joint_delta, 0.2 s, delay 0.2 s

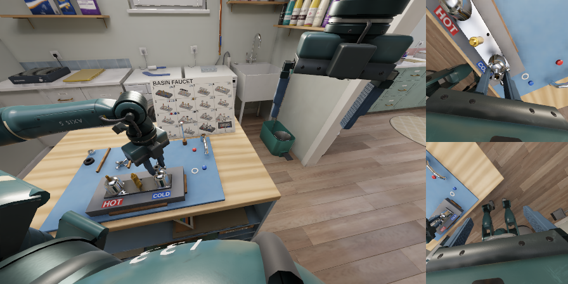R joints 128 25 -94 95 -55 99 -108, 388 -66 358, 0 0 -100, 0 -100 0, 110. L joints 93 78 -91 133 -89 91 -51, 324 294 133, 0 0 -100, 96 -27 0, 28. Torso joints 417. Base. Camera 109 28 493, 71 25 -66, 33 -94 0

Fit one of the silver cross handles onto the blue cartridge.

L476500487500472476500492 B500500500
